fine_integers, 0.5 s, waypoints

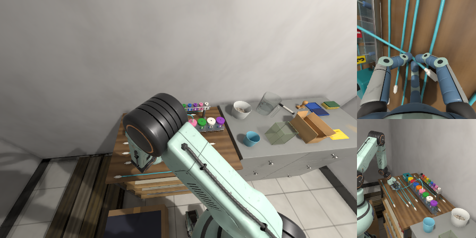R 395 281 813, 51 -21 -84, -77 33 -55, 8, tips 0 -19 147, 8 1 144, -9 0 144. Base. Head -6 50. Camera 47 202 1552, 64 -7 -77, -11 -99 0
39480,28125,81289,-15106,22846,-6836,799,0,-1904,14716,797,76,14358,-893,25,14416,0,0,0,-1052,8718

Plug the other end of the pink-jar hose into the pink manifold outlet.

39023,28309,82581,-15110,22848,-6830,600,0,-1692,14640,-714,-313,13499,688,-309,13507,-14,0,0,-1059,8718
